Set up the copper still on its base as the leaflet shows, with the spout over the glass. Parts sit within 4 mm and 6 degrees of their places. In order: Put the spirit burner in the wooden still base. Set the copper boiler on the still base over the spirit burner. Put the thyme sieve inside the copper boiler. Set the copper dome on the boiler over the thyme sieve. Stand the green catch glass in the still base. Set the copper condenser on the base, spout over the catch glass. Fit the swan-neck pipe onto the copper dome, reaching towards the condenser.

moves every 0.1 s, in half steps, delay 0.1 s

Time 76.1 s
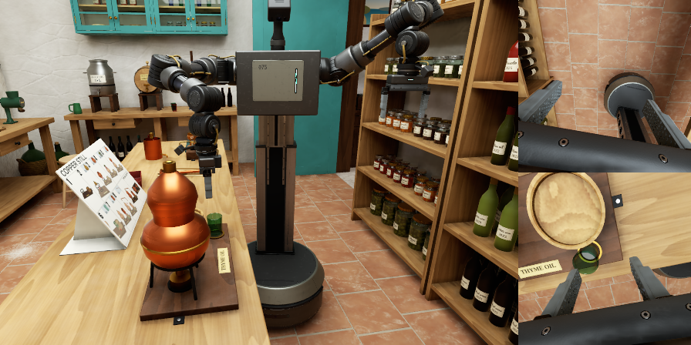C520 R457598489500600499486501599067e420506529 L613541507500600500400500503110e643458560

R490490519503508500500
R498494507
hold
R500500500
hold
hold
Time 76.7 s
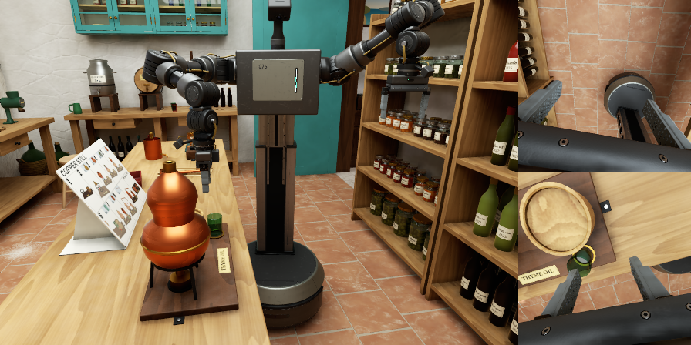C520 R455595493500600500491500600067e415502531 L613541507500600500400500503110e643458560

hold
B500500496
B500500489
B500500479
B500500471
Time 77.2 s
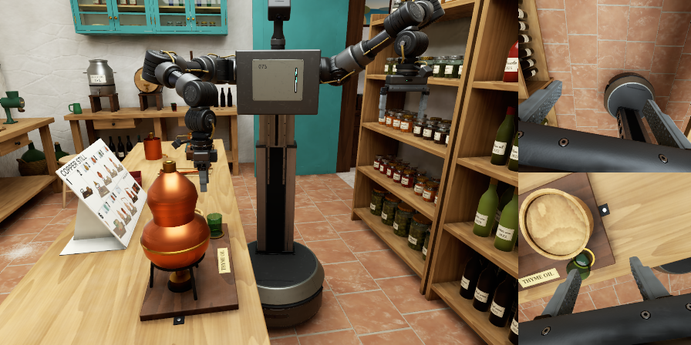C520 R453595494500600500493500600067e414503533 L611541505500600500400500505110e642458558

R496500501 L494498500 B500500463
B500500456
L497500500 B500500449
R498500501 B500500445
B500500439
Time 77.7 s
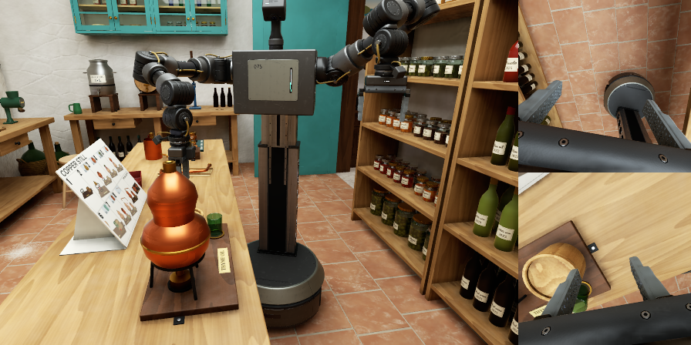C520 R431595507500600500509500600067e400502550 L588541492500600500402500521110e629458541

R498500501 B500500433
R498500501500502500500 L497498500 B500500427
B501500423
R498500501 B501500420
B500500419
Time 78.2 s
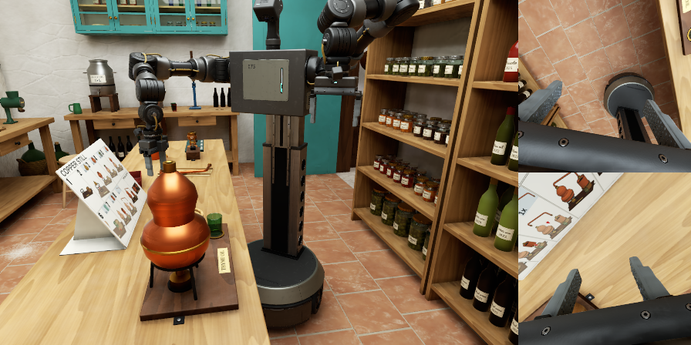C520 R400595535500600500536500593067e382503583 L547541478500600500411500546110e601458515

B500500418
B500500417
B500500418
B500500419
B501500421
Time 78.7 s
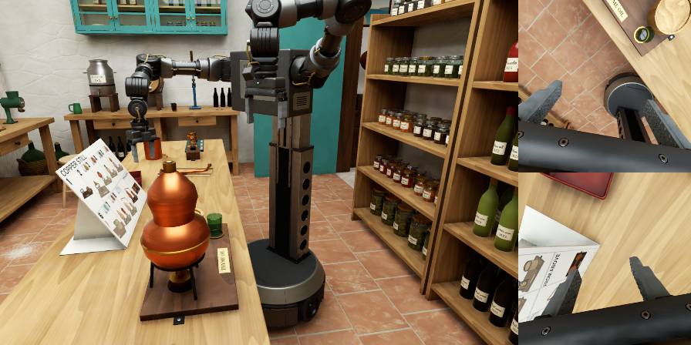C520 R375596576500600500563500578067e373503628 L498541477500600500430500571110e561458496

B501500423
B500500427
B500500432
B500500437
B500500442
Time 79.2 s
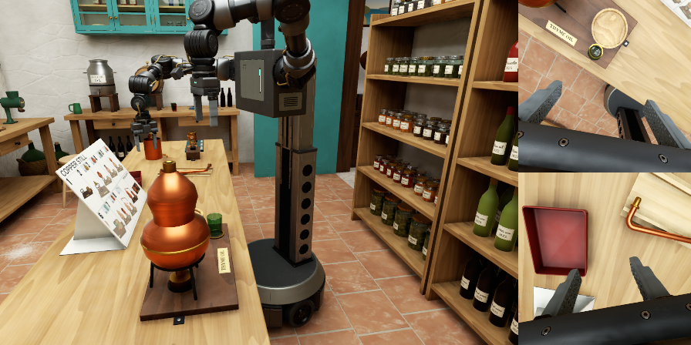C520 R365596618500600500582500557067e377503669 L456541489500600500452500588110e520458490

L502500499 B500500450
B500500456
B500500464
L504500499 B500500471
R502498496 B501500480
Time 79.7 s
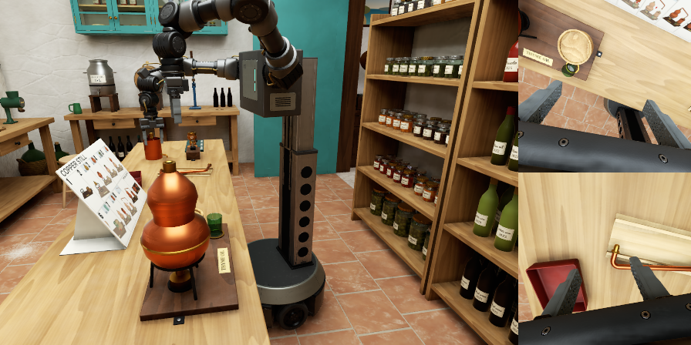C520 R364596645500600500591500543067e386503694 L432541502500600500468500595110e494458492

B501500488
R500500494500498500500 L502500496
hold
L502500499
L501500502
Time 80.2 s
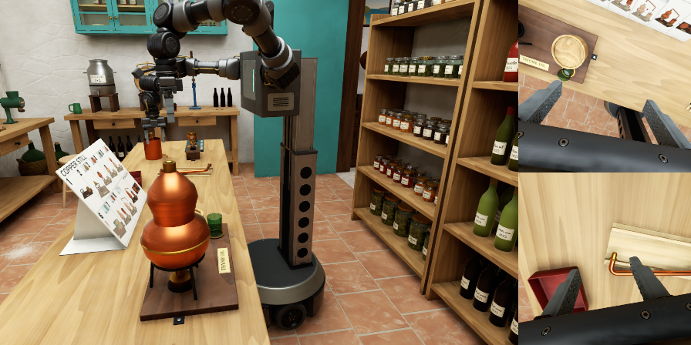C520 R365596649500600500591500540067e388503699 L428541504500600500471500596110e488458493

R500500503
hold
hold
hold
R497498508500502500488
R493496519500506500500
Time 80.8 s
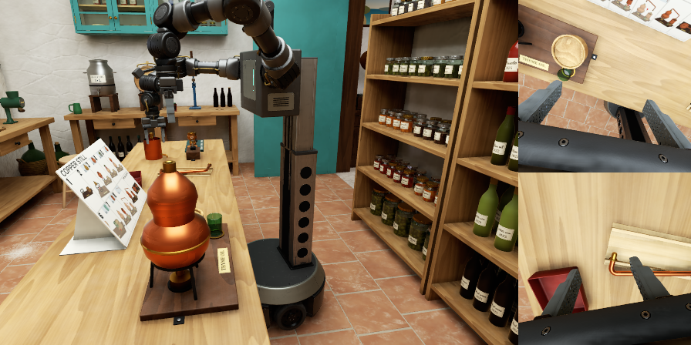C520 R365596649500600500591500541067e388503699 L428541504500600500471500596110e488458493

R484494537500510500500
R478494554500514500500
R470492573500520500500
R464488587500524500500
R460486592500526500500
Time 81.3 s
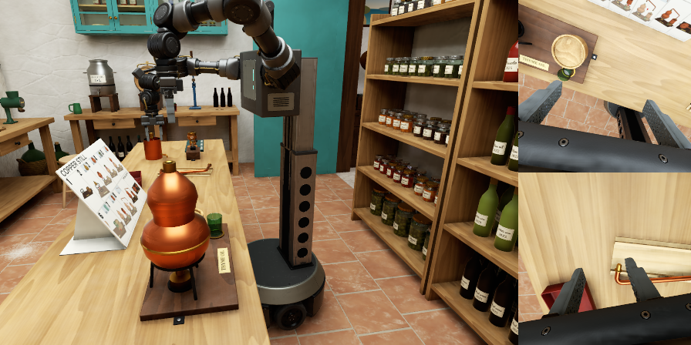C520 R360594660500600500595500530055e390502708 L428541504500600500471500596110e488458493

R460486595500528500500
R460486595500528500500e515490551
R460486595500526500500e514488541
R459486596500526500500
R459488593500526500500
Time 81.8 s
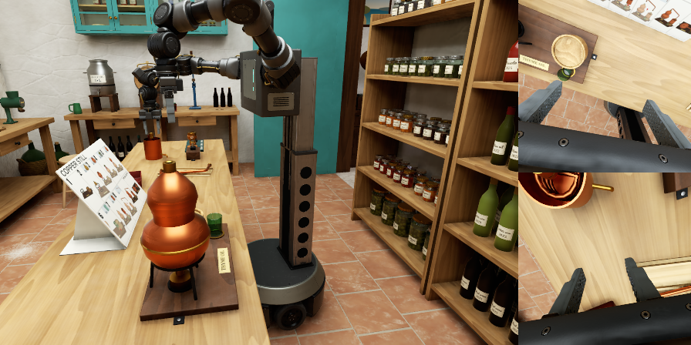C520 R349590685500600500600500506055e393500722 L428541504500600500471500596110e488458493

R460488592500526500500
R462488591500526500500
R467488578501522502500
R473490560503518500500
R481494540503512500500
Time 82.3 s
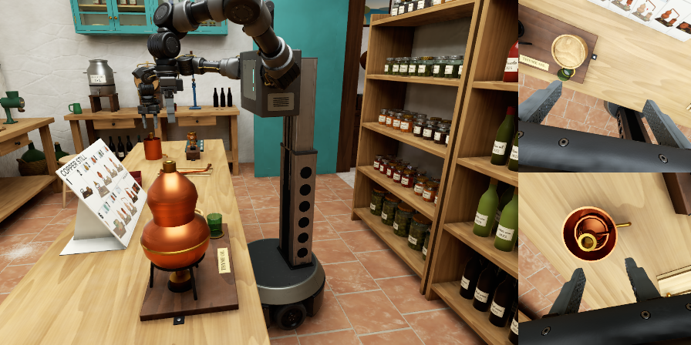C520 R339587709500600499599500483055e395501726 L428541504500600500471500596110e488458493

R490496525500508500500
R495498512
hold
hold
hold
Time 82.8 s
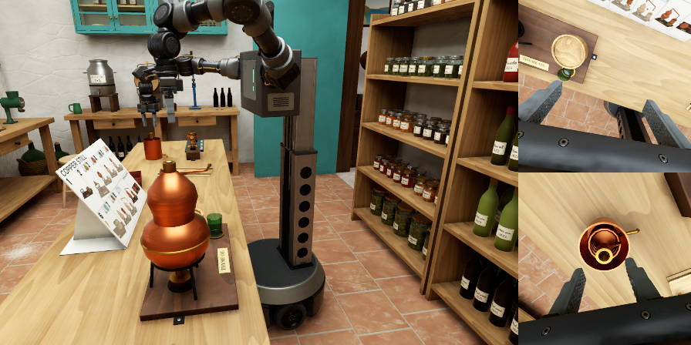C520 R336586715500600499597499476055e394501725 L428541504500600500471500596110e488458493

hold
hold
R501508502
R501522502501500502500
R500542503
R500554503
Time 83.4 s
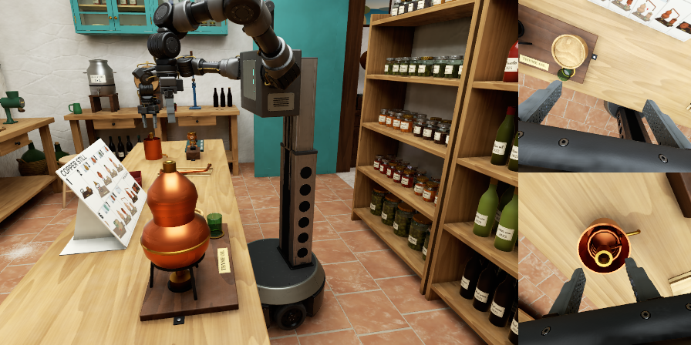C520 R337590715500600500597500476055e394502725 L429541504500600500471500596110e488458493

R501558502
R500552500
R500538500
R500524500
R500512500
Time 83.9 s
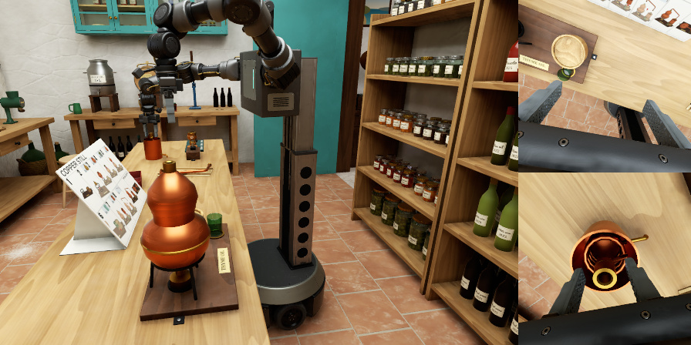C520 R336602716500600500597500477055e394511723 L428541504500600500471500596110e488458493

hold
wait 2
R500498500500500500460
R500498500500500500460
R500500500500500500460
R500500500500500500462
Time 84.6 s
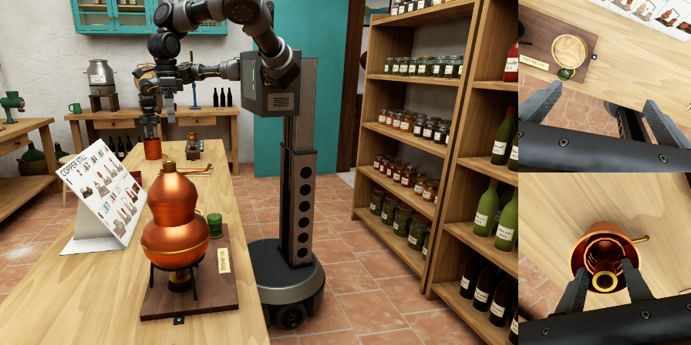C520 R336603716500600500597500477038e394512723 L428541504500600500471500596110e488458493

hold
hold
R500496500
R500486500
R502468496
R505448490500502500500e503460510
